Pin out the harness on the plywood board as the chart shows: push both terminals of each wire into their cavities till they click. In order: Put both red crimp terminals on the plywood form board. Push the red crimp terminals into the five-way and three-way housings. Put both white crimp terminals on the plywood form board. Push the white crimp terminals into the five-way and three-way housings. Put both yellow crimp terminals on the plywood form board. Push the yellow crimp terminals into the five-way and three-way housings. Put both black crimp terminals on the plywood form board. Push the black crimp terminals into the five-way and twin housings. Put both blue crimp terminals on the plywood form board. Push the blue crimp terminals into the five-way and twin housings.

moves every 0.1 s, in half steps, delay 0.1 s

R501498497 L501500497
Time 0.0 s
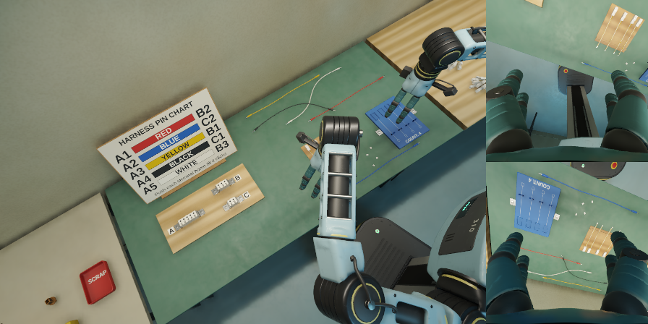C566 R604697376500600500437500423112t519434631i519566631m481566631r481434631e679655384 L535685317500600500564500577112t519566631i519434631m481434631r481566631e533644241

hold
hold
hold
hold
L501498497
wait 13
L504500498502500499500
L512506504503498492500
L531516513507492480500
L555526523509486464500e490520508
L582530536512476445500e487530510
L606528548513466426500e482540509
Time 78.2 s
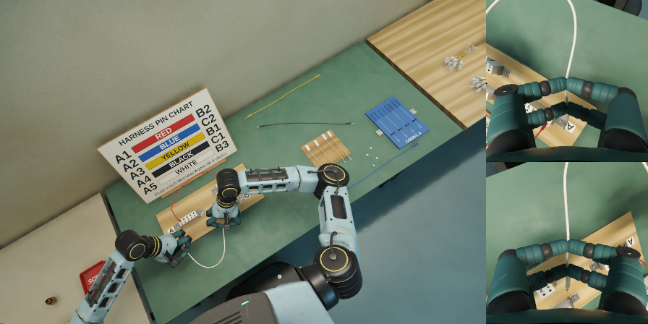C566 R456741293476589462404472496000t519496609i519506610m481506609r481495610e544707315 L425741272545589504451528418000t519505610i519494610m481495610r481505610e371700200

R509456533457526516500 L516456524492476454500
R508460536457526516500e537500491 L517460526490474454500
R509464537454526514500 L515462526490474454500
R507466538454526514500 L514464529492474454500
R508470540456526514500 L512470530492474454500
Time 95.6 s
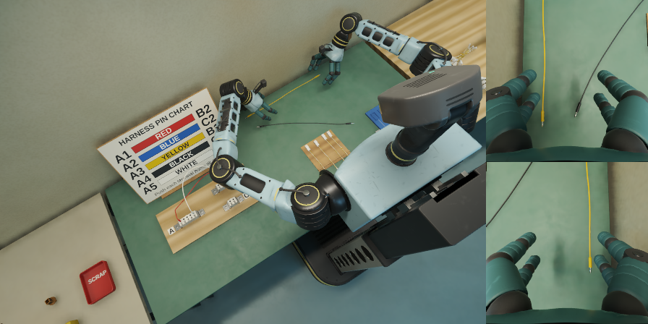C566 R554747449458585467449508585081t519452631i519548631m481548631r481452631e634701416 L495747413549585522551493414080t519548631i519452631m481452631r481548632e467700324

hold
hold
R504506498t500490500i500510500m500510500r500490500
R507514501
R510528504r500492500
R513536505
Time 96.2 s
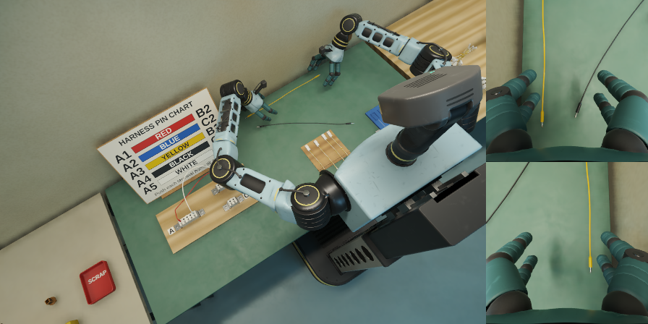C566 R554748450458585467449507586094t519444632i519555631m481555631r481445631e635701416 L495747413549585522551493414080t519548631i519452631m481452631r481548632e467700323

R513544505501498502500
R510544504
R507540501
R506530500e496504500
R508518493502500499500
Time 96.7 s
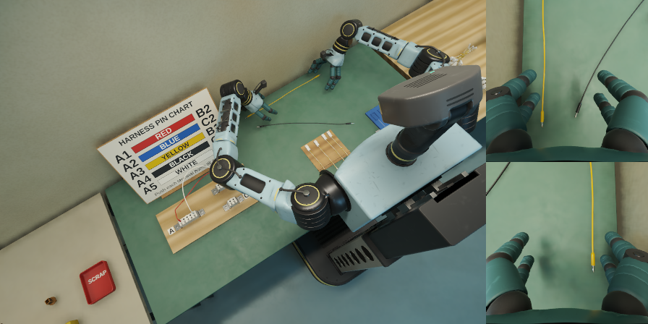C566 R556756451457584467448507585100t519442631i519558631m481558631r481442631e634704415 L495747413549585522551493414080t519548631i519452631m481452631r481548632e467700323

R511508485
R515502474
R519500466
R521500461
R522500459
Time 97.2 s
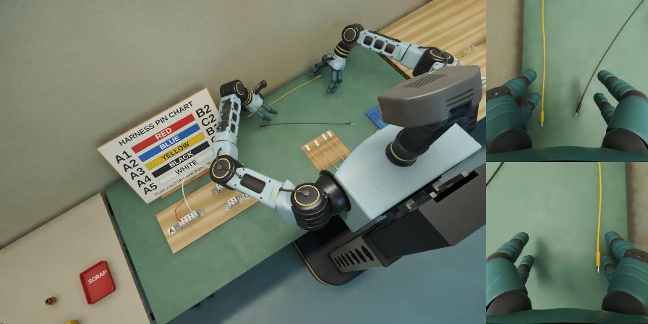C566 R559758448458585468448506585100t519442631i519558631m481558631r481442631e638704414 L495747413549585522551493414080t519548631i519452631m481452631r481548632e467700323

R524498458
R525498460
R521498466
R517496472t500505500i500494500m500493500r500507500
R508486484t500511500i500488500m500487500r500513500
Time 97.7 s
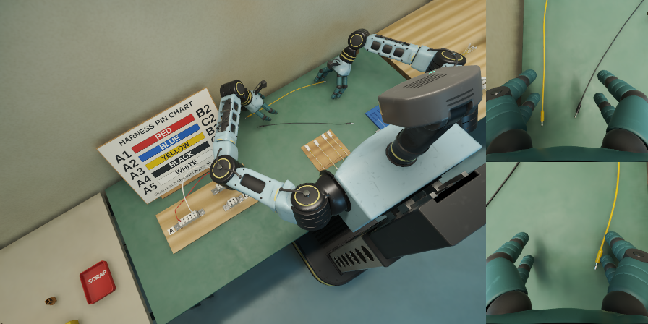C566 R563758441458585468448506585100t519442631i519558631m481558631r481442631e647704411 L495747413549585522551493414080t519548631i519452631m481452631r481548632e467700324

R501472493501500502500t500511500r500513500
R493458503503498503500t500511497i500489496m500488494r500512493
R482448514506498504500t500511488i500489488m500487487r500514486
R469454525508498503500t500515484i500484484m500483483r500516483
R460464536508498503500t500514484i500485484m500486485r500513485
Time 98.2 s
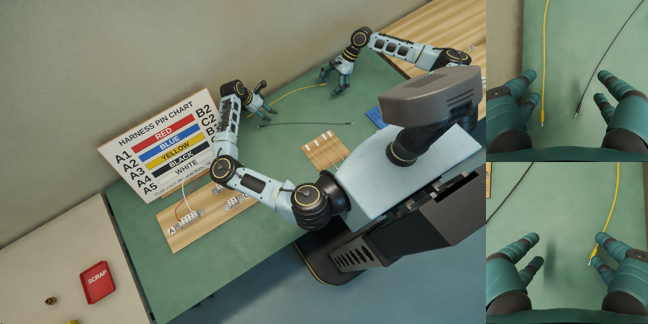C566 R563753440457585469448504585068t519458628i519543628m481541626r481460626e649703411 L495747413549585522551493414080t519548631i519452631m481452631r481548632e467700324

R460480536506500504500t500508492i500492493m500494494r500505495
R466490529t500503499i500494498m500495498r500505498
R478496520503500503500t500502497i500497496m500498497r500502497
Rt500504498i500495497m500495497r500506497
Rt500509495i500488494m500488494r500512494
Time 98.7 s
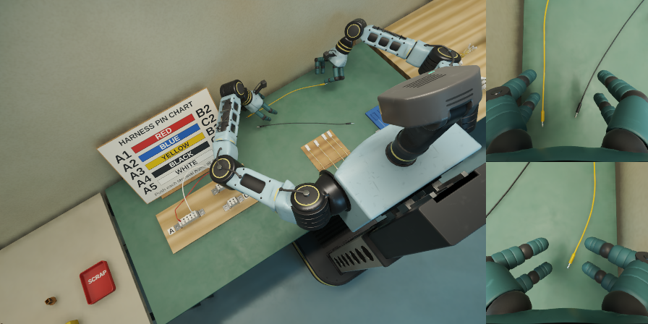C566 R556749446455585471447501585040t519472614i519528614m481527613r481473613e641702414 L495747413549585522551493414080t519548631i519452631m481452631r481548632e467700324

Rt500501499i500499499m500499499r500502499
Rt500504497i500494495m500494496r500505496
Rt500496501i500506500m500506501r500494501
hold
Rr500494502
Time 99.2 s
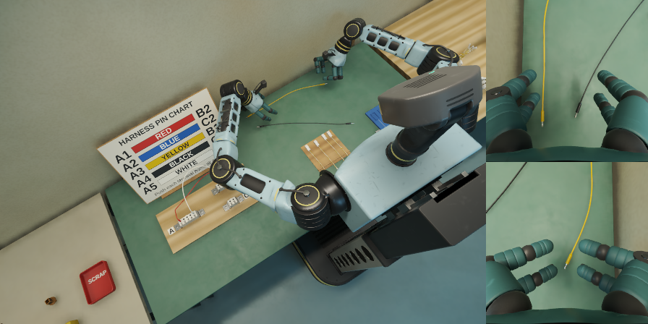C566 R556749447455585472447500585027t519477609i519521609m481521609r481479609e640702414 L495747413549585522551493414080t519548631i519452631m481452631r481548632e467700323

hold
R501500497t500504498i500495499m500496499r500506499
R497508499500506500500t500510499i500489499m500490499r500510499
R495518498500514500500t500510499
R491532499500524500500t500506499i500494499m500494499
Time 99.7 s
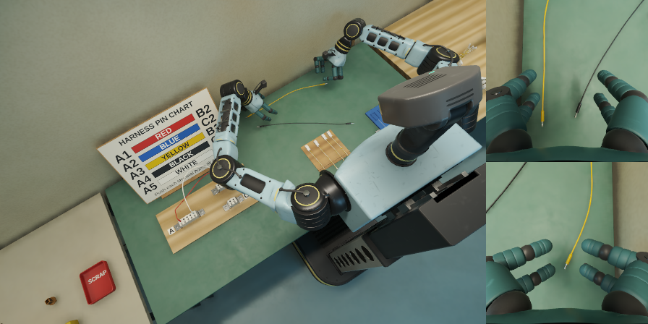C566 R556749447455585472447500585028t519478610i519522610m481522610r481479610e640703414 L495747413549585522551493414080t519548631i519452631m481452631r481548632e467700323

R489540500500532500500i500498499m500497499r500503499
R490546502502536499500t500503498i500495497m500495497r500505497
R491548504500538500500t500501500i500499500m500499500r500501500e511512491
R493546505502540499500
R493544503501538502500m500501501
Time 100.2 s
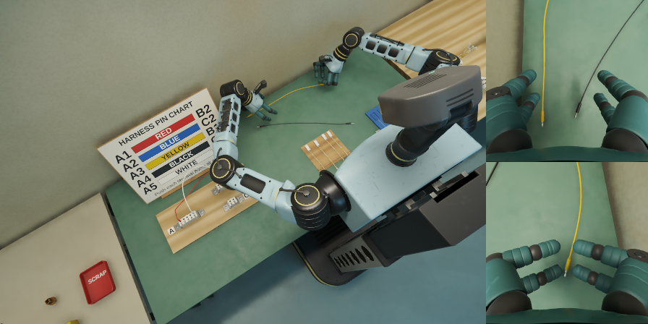C566 R553757448451585481465500594012t519486608i519514608m481514608r481486608e642705412 L495747413549585522551493414080t519548631i519452631m481452631r481548632e467700324

R494536502501534502500
R496526502501526502500
R500516500
hold
R502502499500504500500
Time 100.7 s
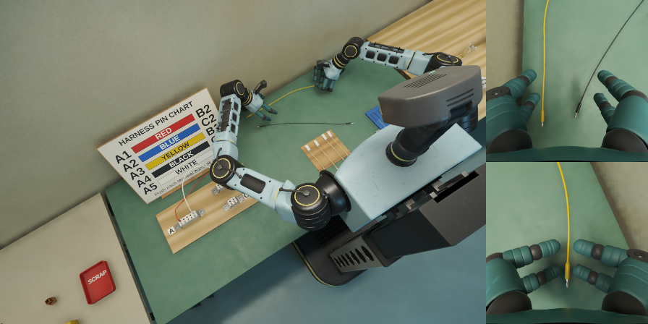C566 R552764449447585492485500599014t519485609i519515609m481515609r481485609e645707411 L495747413549585522551493414080t519548631i519452631m481452631r481548632e467700324

hold
hold
hold
R501500497r500499501
R501496497t500505500i500495500m500496500r500504500
hold
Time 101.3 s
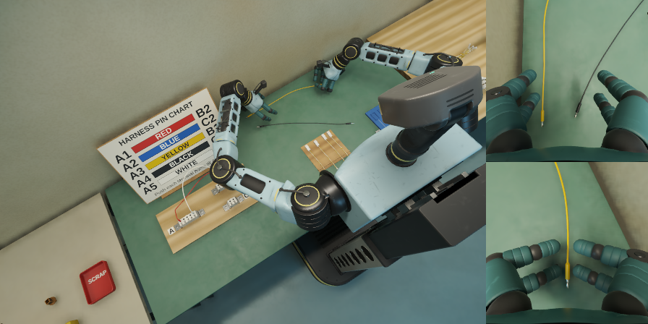C566 R552764449447585493487500599013t519485609i519515609m481515609r481485609e645707411 L495747412549585522551493414080t519548631i519452631m481452631r481548632e467700324

Rt500505500i500495500m500495500r500505500
Rt500505500i500495500m500495500r500505500
Rt500505500i500495500m500495500r500505500
Rt500505500i500495500m500495500r500505500
Rt500501500i500498500m500498500r500502500
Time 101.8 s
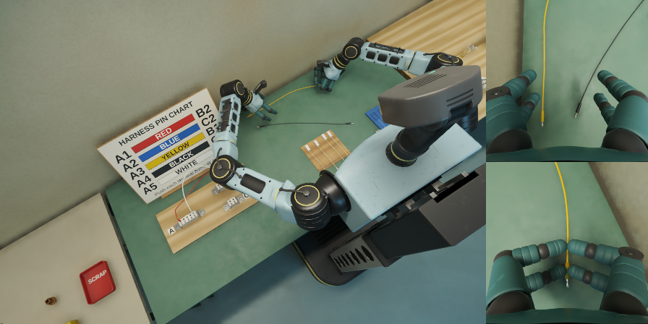C566 R552764449447585493487500599000t519494609i519507609m481508609r481492609e645707411 L495747413549585522551493414080t519548631i519452631m481452631r481548632e467700324

Rt500501499i500498498m500498499r500502499
R500498500t500501498 Lt500507500i500494500m500494500r500506500
R502490499t500503498i500497497m500498498r500502498 Lt500510500i500490500m500490500r500510500
R507480501i500497499
R519472505t500502499 L499498498
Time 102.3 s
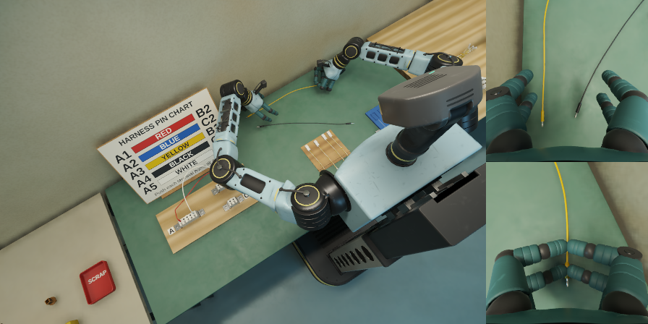C566 R552763449447585493487500599000t519494609i519507609m481507609r481493609e645707411 L495747413549585522551493414093t519555631i519446632m481446631r481555632e467700324

R532470509i500497499m500498499
R542474513i500497498 L497498497
R548482517
R544490517t500501499r500502499 L497498497
R536496514i500498498
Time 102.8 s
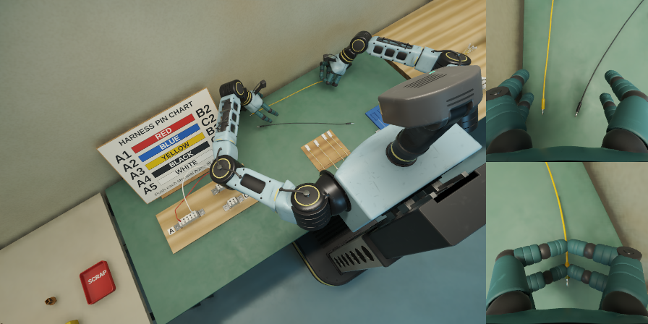C566 R559758452447585493487500599000t519494609i519507609m481507609r481493609e649704410 L495747413549585522551493414099t519558631i519442631m481442631r481558632e467700323

R525500507 L498498496
hold
Rt500501499
hold
hold
L499506498
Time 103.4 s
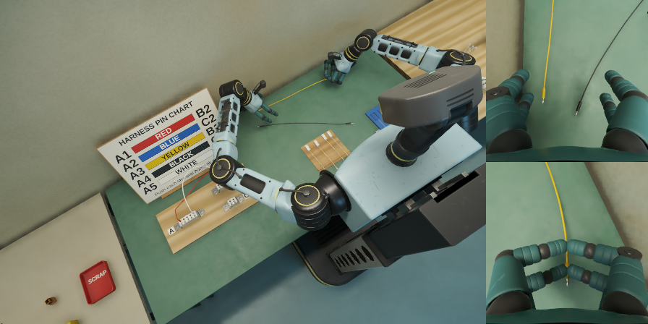C566 R563759453447585493487500599000t519494609i519507609m481507609r481493609e652703410 L494747412549585522551493414099t519558631i519442631m481442631r481558632e467700323

L500516500
L500528500
L500538500
R499498498i500499499 L500544500501502502500
L498546501
